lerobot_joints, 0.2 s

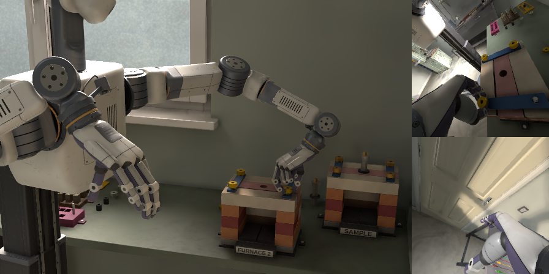R joints 102 89 -68 125 -92 88 -145, 421 -380 491, 0 0 -100, 100 0 0, 96, tips 15 -12 123, 21 106 124, 4 106 125, -13 107 122, -28 104 102. L joints 93 60 -117 66 124 -98 -146, 460 468 207, 0 -1 -100, 84 55 0, 20, tips 16 -28 124, 25 -63 126, 6 -63 125, -10 -43 56, -22 -42 51. Torso joints 820. Base. Camera 929 -1181 896, -39 87 -30, 91 41 0
{"right_j1.pos": 102.5, "right_j2.pos": 89.2, "right_j3.pos": -68.3, "right_j4.pos": 124.7, "right_j5.pos": -91.8, "right_j6.pos": 88.0, "right_j7.pos": -144.5, "right_grip.pos": 100, "right_thumb_x.pos": 15.0, "right_thumb_y.pos": -12.0, "right_thumb_z.pos": 123.1, "right_index_x.pos": 21.1, "right_index_y.pos": 105.7, "right_index_z.pos": 124.2, "right_middle_x.pos": 4.0, "right_middle_y.pos": 106.3, "right_middle_z.pos": 125.3, "right_ring_x.pos": -12.5, "right_ring_y.pos": 106.7, "right_ring_z.pos": 121.6, "right_little_x.pos": -28.1, "right_little_y.pos": 104.4, "right_little_z.pos": 102.2, "left_j1.pos": 92.5, "left_j2.pos": 60.0, "left_j3.pos": -117.2, "left_j4.pos": 66.0, "left_j5.pos": 123.5, "left_j6.pos": -98.3, "left_j7.pos": -146.4, "left_grip.pos": 20, "left_thumb_x.pos": 16.1, "left_thumb_y.pos": -28.4, "left_thumb_z.pos": 124.1, "left_index_x.pos": 24.6, "left_index_y.pos": -63.2, "left_index_z.pos": 125.7, "left_middle_x.pos": 5.5, "left_middle_y.pos": -62.7, "left_middle_z.pos": 125.0, "left_ring_x.pos": -9.8, "left_ring_y.pos": -42.7, "left_ring_z.pos": 55.5, "left_little_x.pos": -21.8, "left_little_y.pos": -41.9, "left_little_z.pos": 50.6, "t1.pos": 819.5, "forward.pos": 0.0, "left.pos": 0.0, "turn_left.pos": 0.0}

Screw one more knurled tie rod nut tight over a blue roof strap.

{"right_j1.pos": 102.6, "right_j2.pos": 89.3, "right_j3.pos": -68.2, "right_j4.pos": 124.8, "right_j5.pos": -91.7, "right_j6.pos": 88.0, "right_j7.pos": -144.5, "right_grip.pos": 100, "right_thumb_x.pos": 14.9, "right_thumb_y.pos": -12.0, "right_thumb_z.pos": 123.1, "right_index_x.pos": 21.1, "right_index_y.pos": 105.6, "right_index_z.pos": 124.3, "right_middle_x.pos": 3.9, "right_middle_y.pos": 106.3, "right_middle_z.pos": 125.3, "right_ring_x.pos": -12.6, "right_ring_y.pos": 106.7, "right_ring_z.pos": 121.6, "right_little_x.pos": -28.2, "right_little_y.pos": 104.3, "right_little_z.pos": 102.2, "left_j1.pos": 92.8, "left_j2.pos": 57.5, "left_j3.pos": -117.3, "left_j4.pos": 68.2, "left_j5.pos": 115.0, "left_j6.pos": -102.5, "left_j7.pos": -158.9, "left_grip.pos": 5, "left_thumb_x.pos": 16.7, "left_thumb_y.pos": -44.8, "left_thumb_z.pos": 119.1, "left_index_x.pos": 23.1, "left_index_y.pos": -55.1, "left_index_z.pos": 123.5, "left_middle_x.pos": 5.5, "left_middle_y.pos": -56.2, "left_middle_z.pos": 122.4, "left_ring_x.pos": -9.9, "left_ring_y.pos": -42.9, "left_ring_z.pos": 55.2, "left_little_x.pos": -21.3, "left_little_y.pos": -41.5, "left_little_z.pos": 51.3, "t1.pos": 819.6, "forward.pos": 0.0, "left.pos": 0.0, "turn_left.pos": 0.0}
